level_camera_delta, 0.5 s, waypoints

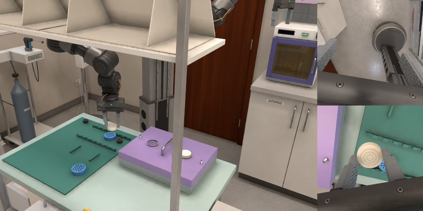R -194 618 1096, 0 100 0, -100 0 4, 42. L 630 249 1521, 0 100 0, -83 0 -56, 110. Base. Camera 760, 1 43 90, 100 -1 0

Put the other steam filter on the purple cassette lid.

R649503469500500500492 L500500499500500500500 B500500500
